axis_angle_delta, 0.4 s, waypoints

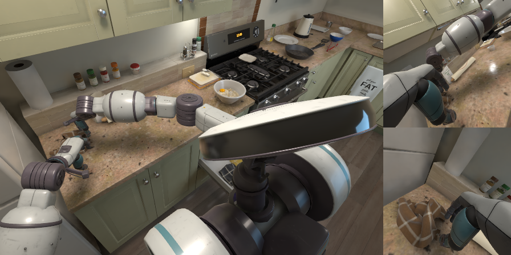R 919 214 1007, 2 3 -100, 99 12 3, 45, tips 21 25 153, 29 90 154, 6 90 154. L 655 265 1109, 34 -18 -92, -81 45 -38, 62, tips 21 -17 153, 30 -99 155, 6 -99 155. Base. Camera 6 254 1796, 54 -46 -71, -62 -79 4

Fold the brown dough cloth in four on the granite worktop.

right position: 0.8 2.2 -4.3; rotation: -0.32 0.25 -0.91 4.2; gripper: 4.5; thumb: 0.0 0.0 0.0; index: 0.0 0.0 0.0; middle: 0.0 0.0 0.0
left position: 0.0 0.0 0.0; gripper: 6.2; thumb: 0.0 0.0 0.0; index: 0.0 0.0 0.0; middle: 0.0 0.0 0.0
base: 0.0 0.0 0.0
